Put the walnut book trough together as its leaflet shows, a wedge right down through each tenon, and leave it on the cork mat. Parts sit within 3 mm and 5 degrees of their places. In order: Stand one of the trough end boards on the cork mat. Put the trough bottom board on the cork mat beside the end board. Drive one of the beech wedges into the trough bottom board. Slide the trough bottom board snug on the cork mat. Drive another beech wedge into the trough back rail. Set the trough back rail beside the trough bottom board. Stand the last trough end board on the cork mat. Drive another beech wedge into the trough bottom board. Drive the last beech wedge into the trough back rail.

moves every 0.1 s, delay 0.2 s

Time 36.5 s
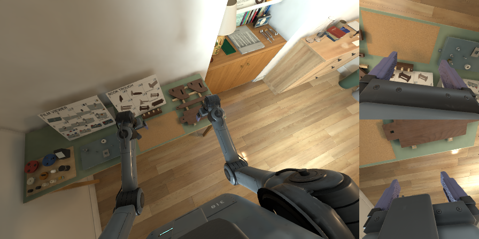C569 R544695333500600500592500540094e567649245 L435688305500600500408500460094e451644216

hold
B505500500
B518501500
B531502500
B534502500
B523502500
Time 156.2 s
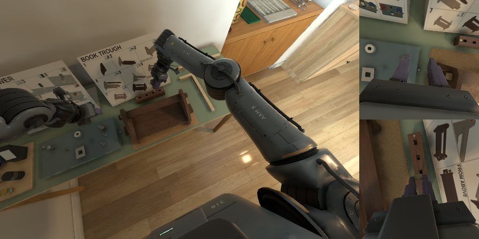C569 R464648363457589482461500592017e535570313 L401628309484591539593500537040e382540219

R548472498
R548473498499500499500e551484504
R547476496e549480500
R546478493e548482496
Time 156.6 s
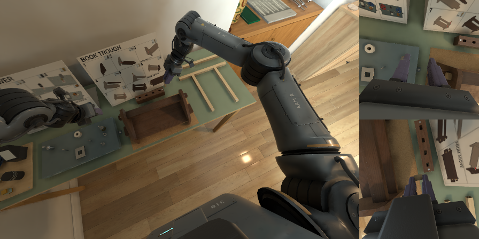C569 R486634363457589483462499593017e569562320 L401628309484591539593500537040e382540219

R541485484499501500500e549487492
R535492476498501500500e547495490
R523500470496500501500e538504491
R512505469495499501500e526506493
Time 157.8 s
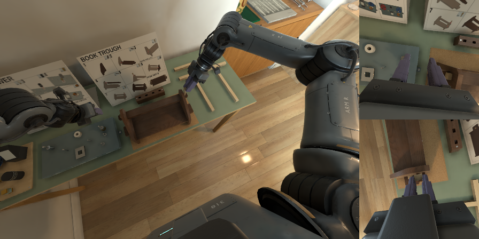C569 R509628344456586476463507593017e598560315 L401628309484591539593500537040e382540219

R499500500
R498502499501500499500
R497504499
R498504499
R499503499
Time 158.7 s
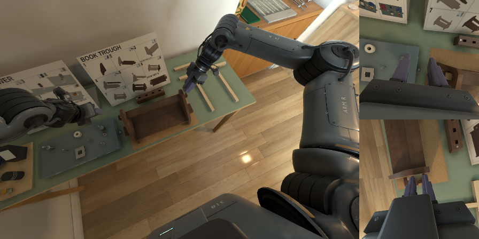C569 R508630344456587476463507593017e598561315 L401628309484591539593500537040e382540219

R499502502
hold
R500501500503500501500
R501502498505500501500
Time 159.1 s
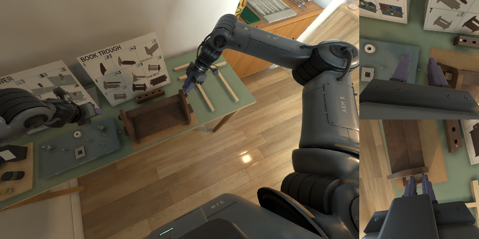C569 R508631344457587477463506593017e597561316 L401628309484591539593500537040e382540220

R501503497504500501500
R500503498503500500500
R500504499
R500505499501500499500
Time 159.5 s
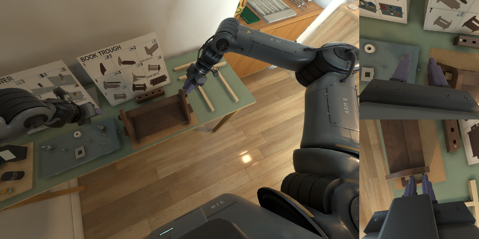C569 R508632343456588482463500593017e600562315 L401628309484591539593500537040e382540219

R500506499501500498500
R500506499
R500506500500500499500
R500506500500500499500
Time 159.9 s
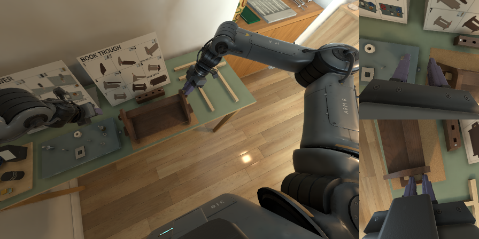C569 R508634343458589484463499593017e599562315 L401628309484591539593500537040e382540219

R500505500
R501505500
R501506500
R501506500
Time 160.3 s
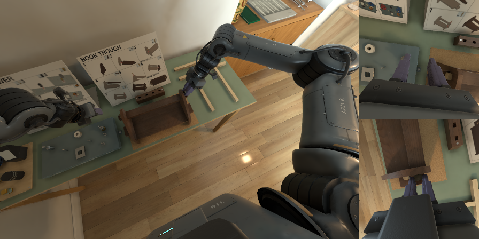C569 R508637343459590484463500593017e599563315 L401628309484591539593500537040e382540219

R501505500
R502504501
hold
hold
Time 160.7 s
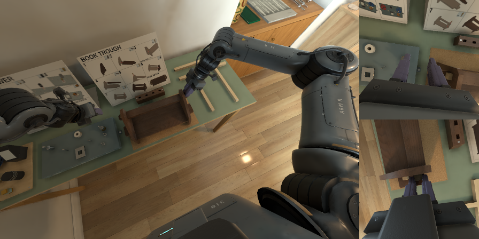C569 R508639343458589484463500593017e599564315 L401628309484591539593500537040e382540219

R500501500
hold
hold
R500501500
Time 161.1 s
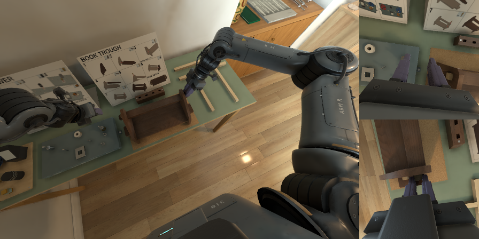C569 R508639343458589484463500593017e599564315 L401628309484591539593500537040e382540219

R499501500501500500523
hold
hold
hold
hold
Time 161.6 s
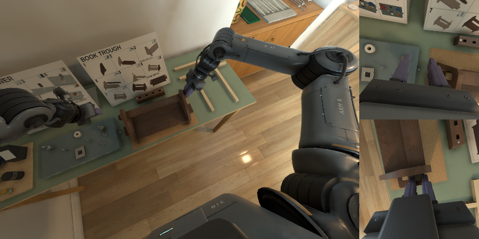C569 R508639343458589484463499593017e599564315 L401628309484591539593500537040e382540219

hold
R501499500
R502497500
R503494501
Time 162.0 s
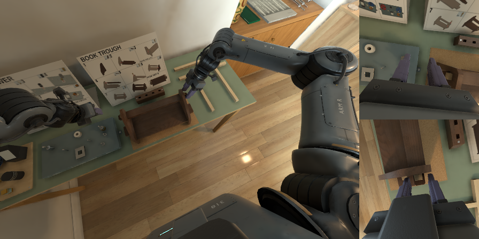C569 R508639343458590484463499593040e599564315 L401628309484591539593500537040e382540219

R507488502
R512482502
R519476501
R525472500
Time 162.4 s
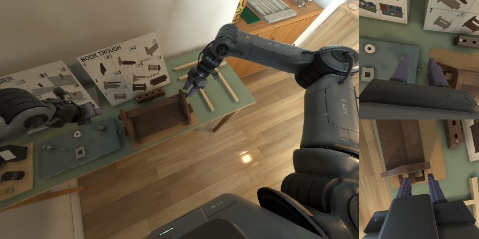C569 R511634344458590484463499593040e602562314 L401628309484591539593500537040e382540219

R532474498
R536478496
R537484494e526490483
R533489493e524490483
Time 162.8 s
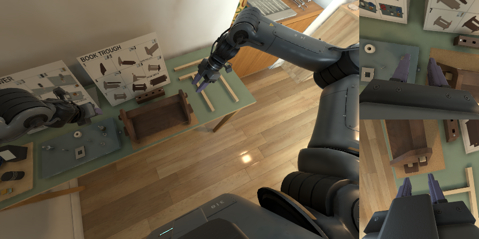C569 R523624343458590485463499593040e609559310 L401628309484591539593500537040e382540219

R524493494e516492487
R514496496
R506498499
hold
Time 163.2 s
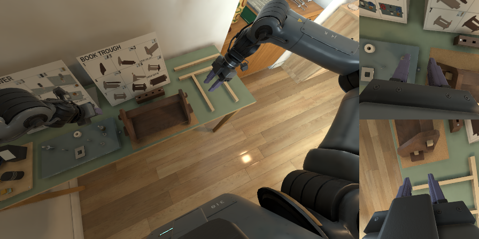C569 R535619341458590485463499593040e619555303 L401628309484591539593500537040e382540219

hold
hold
hold
hold
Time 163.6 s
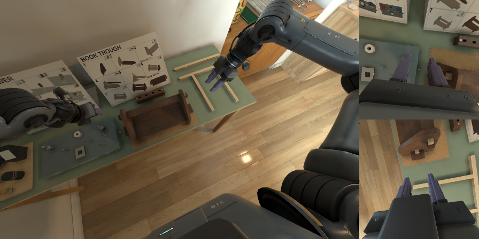C569 R536619341458590484463499593040e621555302 L401628309484591539593500537040e382540219

hold
hold
hold
hold
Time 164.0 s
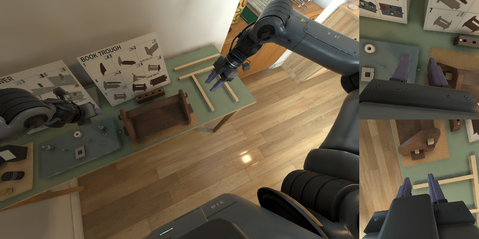C569 R536619341458590484463499593040e621555302 L401628309484591539593500537040e382540220

done
